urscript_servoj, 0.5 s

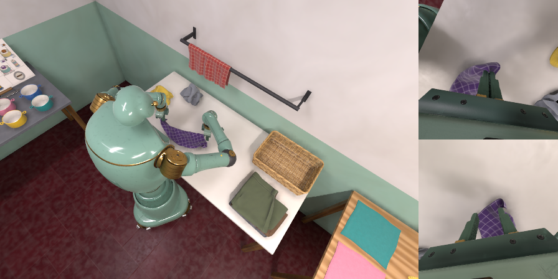R joints 64 30 -77 96 97 -108 -20, 452 -128 96, 0 0 -100, -88 -47 0, 43. L joints 44 45 -61 126 100 -126 -129, 341 187 116, -1 1 -100, 88 48 0, 2. Torso joints 368. Base. Camera -155 -552 1288, 43 29 -86, 64 -77 6
servoj([1.1099, 0.5211, -1.3445, 1.6774, 1.6933, -1.8906, -0.3535]) # right
rq_move(154) # right
servoj([0.7604, 0.7776, -1.0567, 2.1935, 1.7454, -2.1995, -2.2462]) # left
rq_move(251) # left
set_torso([0.368])
set_base([0.000, 0.000, 0.0000])

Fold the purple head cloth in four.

servoj([1.0881, 0.3594, -1.3566, 1.4971, 1.6093, -1.8376, -0.4139]) # right
servoj([0.7599, 0.7780, -1.0561, 2.1937, 1.7455, -2.1986, -2.2463]) # left
rq_move(255) # left
set_base([0.000, 0.000, -0.0001])
